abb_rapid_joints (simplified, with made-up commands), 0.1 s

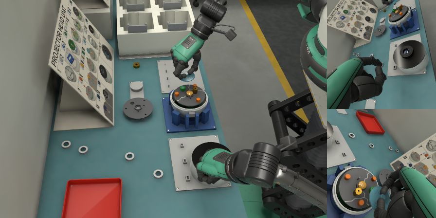R joints 81 48 -77 120 60 -64 36, 468 -41 922, 0 1 -100, 78 62 0, 1, tips 17 34 106, 18 57 108, 6 45 63, -10 42 56, -22 42 51. L joints 4 50 31 116 85 -98 -39, 394 373 951, 1 0 -100, -61 79 0, 0, tips 33 -78 94, 29 -110 121, 5 -40 64, -10 -37 59, -22 -37 54. Torso joints 229. Base. Camera 502 860 1672, 3 -71 -71, -100 -4 0
T_ROB_R: MoveAbsJ [81.0,47.9,-76.9,120.4,59.6,-64.4,35.9], v10, fine, tool0;
T_ROB_R: g_MoveTo 1.2;
T_ROB_R: Set_thumb [17.3,34.4,105.9];
T_ROB_R: Set_index [18.5,56.8,108.0];
T_ROB_R: Set_middle [6.3,44.6,62.7];
T_ROB_R: Set_ring [-9.6,41.6,56.3];
T_ROB_R: Set_little [-22.0,41.8,51.0];
T_ROB_L: MoveAbsJ [4.4,49.5,30.7,116.4,85.0,-98.3,-38.6], v10, fine, tool0;
T_ROB_L: g_MoveTo 0.0;
T_ROB_L: Set_thumb [32.5,-77.7,94.4];
T_ROB_L: Set_index [29.1,-110.4,121.0];
T_ROB_L: Set_middle [5.5,-40.1,64.0];
T_ROB_L: Set_ring [-9.8,-37.4,58.6];
T_ROB_L: Set_little [-22.1,-37.1,54.2];
Set_torso [229.2];
Set_base [0.0,0.0,0.0];

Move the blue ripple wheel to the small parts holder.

T_ROB_R: MoveAbsJ [81.3,56.3,-76.8,120.3,65.4,-60.1,28.0], v400, fine, tool0;
T_ROB_R: g_MoveTo 0.1;
T_ROB_R: Set_thumb [17.7,39.2,103.8];
T_ROB_R: Set_index [19.8,52.5,105.6];
T_ROB_R: Set_middle [6.4,44.7,62.7];
T_ROB_R: Set_ring [-10.2,42.6,55.8];
T_ROB_R: Set_little [-21.7,41.9,50.8];
T_ROB_L: MoveAbsJ [4.4,49.5,30.6,116.3,84.9,-98.2,-38.7], v10, fine, tool0;
T_ROB_L: Set_thumb [32.4,-77.7,94.3];
T_ROB_L: Set_index [29.0,-110.4,121.0];
T_ROB_L: Set_middle [5.5,-40.0,64.6];
T_ROB_L: Set_ring [-9.9,-37.5,58.4];
T_ROB_L: Set_little [-22.0,-37.1,54.2];
